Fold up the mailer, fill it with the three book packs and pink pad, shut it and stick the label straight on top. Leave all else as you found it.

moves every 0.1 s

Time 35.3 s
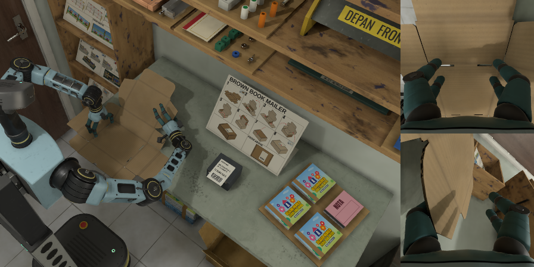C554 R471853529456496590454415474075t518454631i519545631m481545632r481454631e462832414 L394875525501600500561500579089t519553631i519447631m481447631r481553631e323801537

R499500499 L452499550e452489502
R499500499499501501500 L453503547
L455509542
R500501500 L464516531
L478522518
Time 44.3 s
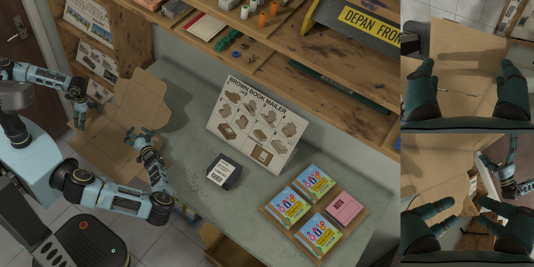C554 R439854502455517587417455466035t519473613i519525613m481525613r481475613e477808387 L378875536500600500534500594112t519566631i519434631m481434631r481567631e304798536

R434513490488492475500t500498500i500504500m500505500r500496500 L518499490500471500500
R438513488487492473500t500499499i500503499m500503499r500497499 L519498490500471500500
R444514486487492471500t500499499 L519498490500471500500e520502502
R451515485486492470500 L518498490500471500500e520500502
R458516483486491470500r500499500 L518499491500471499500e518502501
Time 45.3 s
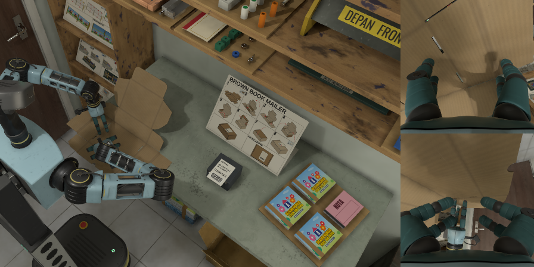C554 R404868488478576561414515451039t519472612i519528612m481528612r481472612e477806409 L393876530499600500451500587112t519566631i519434631m481434631r481566631e319801537

R487517479485492469500 L514504496500471500500
R489517479486492469500 L514504496501471499500
R490517480486492469500 L512506496501474499500
R490517480486492470500 L510509497500478499500
R490517481486493470500 L507514497500486500500
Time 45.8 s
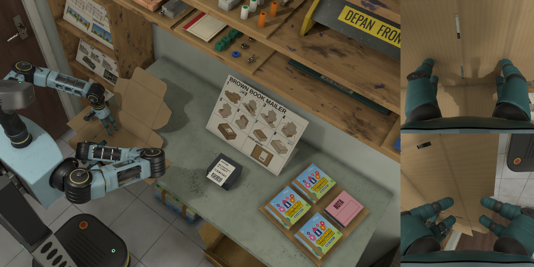C554 R401875479509589544433538436039t519472612i519528612m481528612r481472612e468807432 L398879529500600500423500563112t519566631i519434631m481434631r481566631e324804536

R490516482486493471500 L503517499
R492512487490495479500 L501514499
hold
Lr500499500
hold
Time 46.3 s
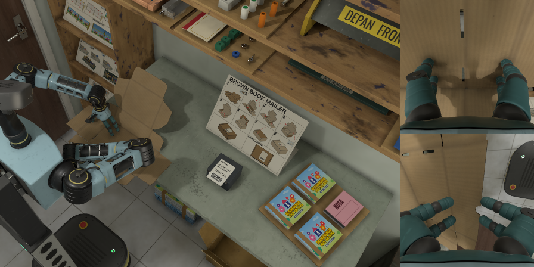C554 R399879475527589536446545429039t519472612i519528612m481528612r481472612e457809445 L399881529500600500420500560112t519567631i519434631m481434631r481567631e326806535

hold
R500500500
hold
Lt499498501i500501500r500498501
R501500499 Lm500501500
hold
Lr500497501
Lm500501501
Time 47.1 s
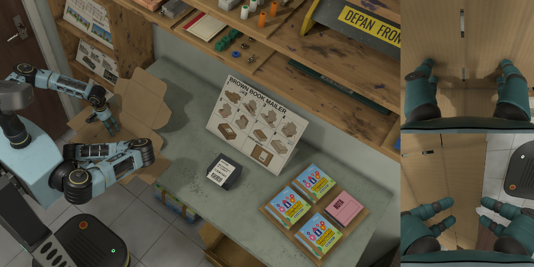C554 R399879475527589536446545429039t519472612i519528612m481528612r481472612e457809444 L399881529500600500420500560112t518567631i519434631m481434631r481567631e326806535

Lt500497501
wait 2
R501513500503500498500 Li500501501
R501524501505500496500 Lr500497502
R503525510505500496500 Lm500502501
R503515519503500497500
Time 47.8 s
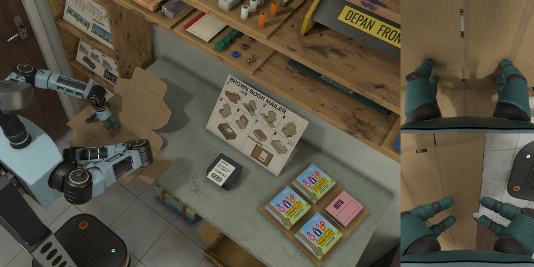C554 R400884475529587539447549430039t519472612i519528612m481528612r481472612e455812445 L399881529500600500420500560112t519566631i519433631m481433631r481567631e326806535

R501494521e495492508 Lt500497501i500502501r500496501
R498475518
R501464516500500501500
R507461517498500502500
R514464523495500504500
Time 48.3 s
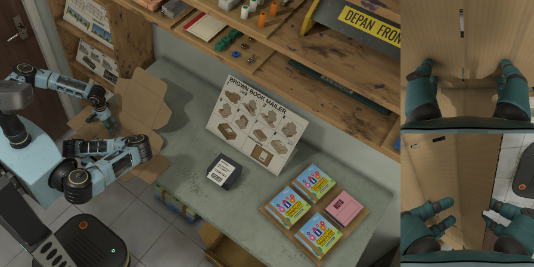C554 R400877483531586540448550431040t519472612i519529613m481529613r481472612e455807447 L399881529500600500420500560112t519566631i519433631m481433631r481566631e326806535

R520470528493500506500
R525479533491500507500 Lm500503501
R527489536491500508500 Lr500496502
R528500537490500509500m500498498
R527508535491501509500i500498498 L499507499t500497502i500503501
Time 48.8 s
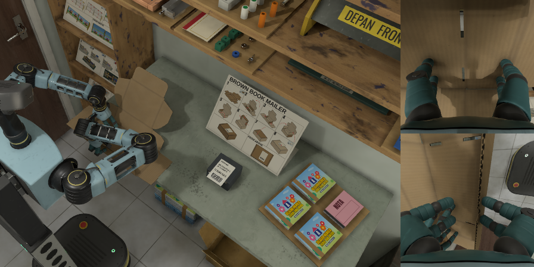C554 R409870496522593529444536425040t519472612i519529613m481529613r481472612e461800444 L399881529500600500420500560112t519566631i519433631m481434631r481567631e326806535

R523512528492501507500
R517513520495500505500
R511510512497500503500
Ri500501501
Lt500497501
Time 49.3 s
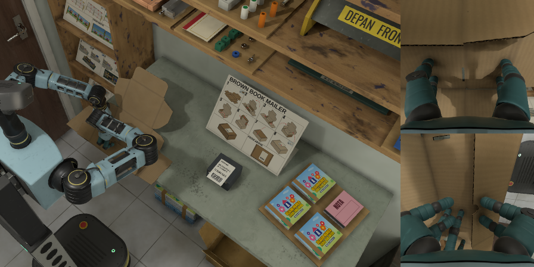C554 R415874503515597521442526423038t519472612i519527611m481528612r481472612e461801443 L399881529500600500420500560112t519566632i519434631m481434631r481566631e326806535

hold
hold
hold
Lr500495501
Lt500497500m500503501
hold
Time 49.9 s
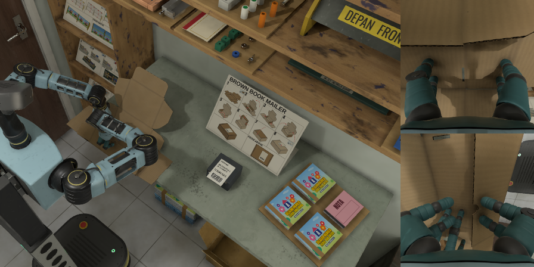C554 R415874504515597521442526423039t519472612i519528612m481528612r481472612e461801443 L399881529500600500420500560112t519566631i519433631m481433631r481566631e326806535

Ri500501501
Li500504501r500496502
hold
Lm500504501
Lt500497502i500504502
L499507499r500495502
hold
hold
Lm500503502
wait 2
Lm500504502
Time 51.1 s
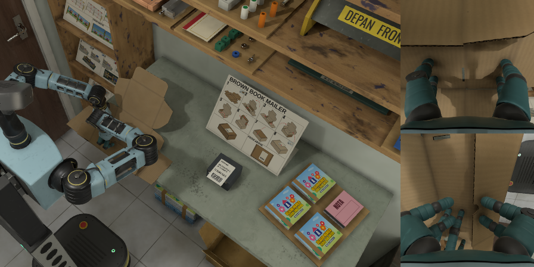C554 R415874504515597521442526423039t519472612i519528612m481528612r481472612e461801443 L399881529500600500420500560112t519566631i519434631m481434631r481566631e326806535

hold
Lr500495502
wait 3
Li500505502
Ri500501501
R501500500
R495494493503501497500 Lm500504501
R488487483506501495500
R480485471509500493500m500499500 Lt499496501
R477488461510500493500
